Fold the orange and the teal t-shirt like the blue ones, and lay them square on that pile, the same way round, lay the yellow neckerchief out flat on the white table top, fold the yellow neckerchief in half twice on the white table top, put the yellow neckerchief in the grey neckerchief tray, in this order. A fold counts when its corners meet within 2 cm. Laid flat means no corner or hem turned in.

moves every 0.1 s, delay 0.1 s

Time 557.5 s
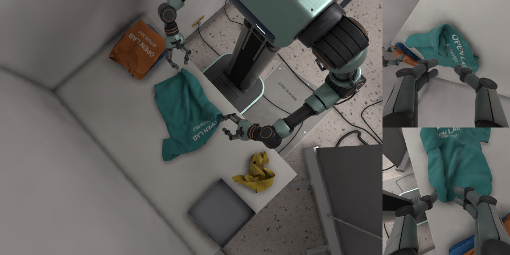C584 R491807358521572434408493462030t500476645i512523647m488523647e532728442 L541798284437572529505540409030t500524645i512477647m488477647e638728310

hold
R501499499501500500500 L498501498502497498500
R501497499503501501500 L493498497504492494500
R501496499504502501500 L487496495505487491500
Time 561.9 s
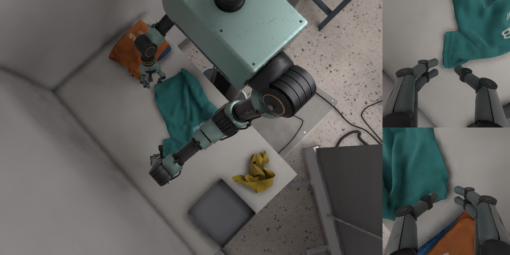C584 R459809334500593462401494486030t500476645i512523647m488523647e519727407 L472809248494597524600505505030t500524645i512477647m488477647e541736283

hold
hold
hold
hold
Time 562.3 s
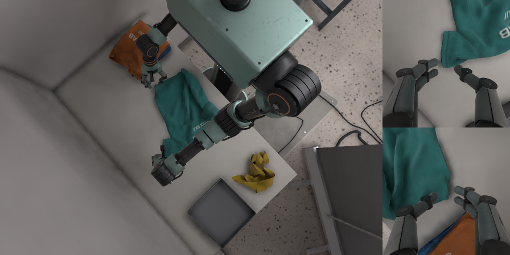C584 R461808334500592462401494486030t500476645i512523647m488523647e519727406 L473808248494597524600505505030t500524645i512477647m488477647e541735282

hold
hold
hold
hold
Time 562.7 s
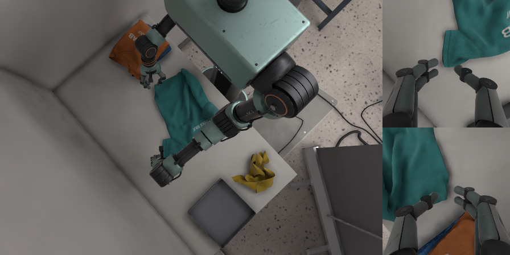C584 R460808334500593462401494486030t500476645i512523647m488523647e519727406 L473809248494597524600505505030t500524645i512477647m488477647e540735282

R502502500 L502502501
R501506499501500500500 L501505501
R502511498503501499500 L501511502501499500500
R504516498504502499500 L501515502
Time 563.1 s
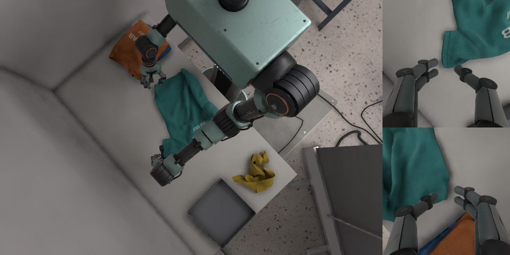C584 R460810334500593463401494486030t500476645i512523647m488523647e518727406 L473810248494597524600505505030t500524645i512477647m488477647e540735282

R505518498504502499500 L502518502502498501500
R505518498504501499500 L502518502
R504518498504501499500 L503518502501498501500
R503519499503502499500 L502518502501498500500
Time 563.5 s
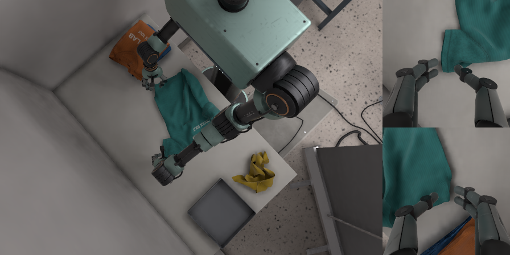C584 R461817333501595468401497488030t500476645i512523647m488523647e518729401 L473817249493596526600505507030t500524645i512477647m488477647e539735280

R502519500502501499500 L502518501
R502518500 L502517500
R501513500 L503514500
R502508500 L502508500
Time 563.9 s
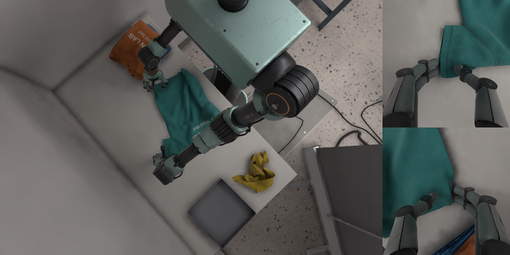C584 R461825333502596471401499489030t500476645i512523647m488523647e516731397 L473825249493596527599505509030t500524645i512477647m488477647e537734276

R501505499 L502504501
R502504500 L502502501
hold
hold
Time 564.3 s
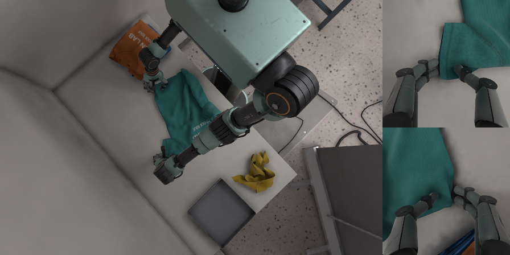C584 R461827333502596471401498489030t500476645i512523647m488523647e515732397 L473827249493596527599505509030t500524645i512477647m488477647e536733275

L502499500
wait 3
L503498501
hold
hold
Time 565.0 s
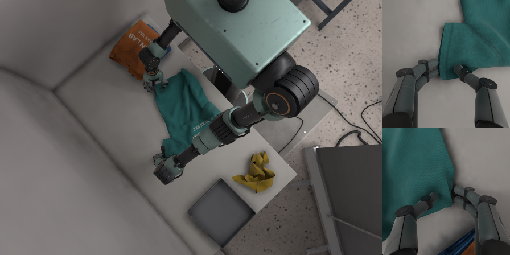C584 R461827333502596471401498489030t500476645i512523647m488523647e515732397 L473826249493596527599505509030t500524645i512477647m488477647e537733275

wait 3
R502501499 L501500501
R502502499 L501501501
R502502499 L502502501
R502502499 L503502501
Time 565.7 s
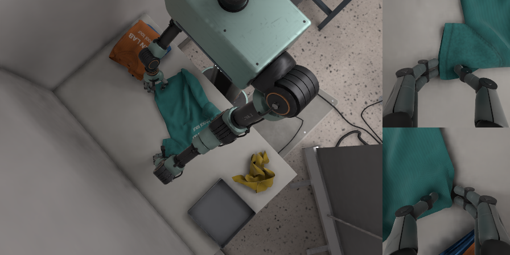C584 R461827333502596471401498489030t500476645i512523647m488523646e515732397 L472827250493596527599505509030t500524645i512477647m488477647e536733275

R502503499 L502502501
L502502501
R502502500
L503502501
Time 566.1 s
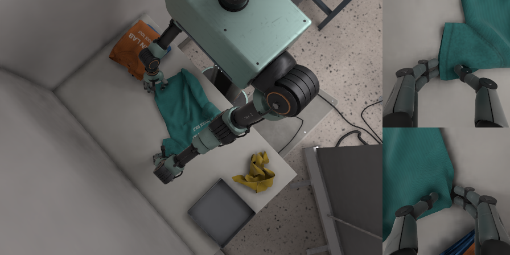C584 R461827333501596471401498489030t500476645i512523647m488522646e515732396 L472827250492596526599506509030t500524645i512477647m488478646e536733275

hold
Rm500501501
hold
Lm500499501
R503502500t500504500i500495500m500496501 Lt500496500i500506499m500504500
R504502500 L504502501i500506500
R505502500t500504500i500495500m500496500 L505502501t500496500
Rt500504500i500495500m500495500 L507502501t500496500i500505500m500505500
R506502500t500504500i500495500m500494500 L507502501t500496500i500505500
R506502500t500504500i500495500 L507502501t500496500i500505500
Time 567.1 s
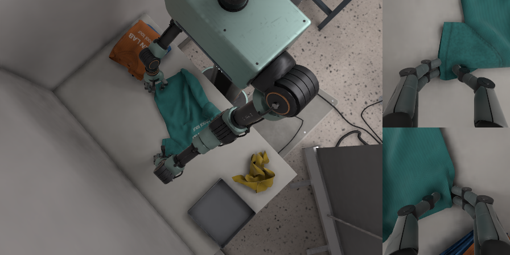C584 R461827333501596471401498489022t500480645i512518647m488520647e515732396 L473827250492596526599506509022t500520645i512483647m488479646e537733275

R506503500t500504500i500495500m500495500 L507502501t500496500i500505500m500505500
R505503500t500504500i500495500m500495500 L507502502t500496500i500505500
R505503501t500504500i500495500m500495500 L506502502t500496500i500505500m500505500
R506503501t500504500i500495500m500495500 L506502502t500496500i500505500m500505500
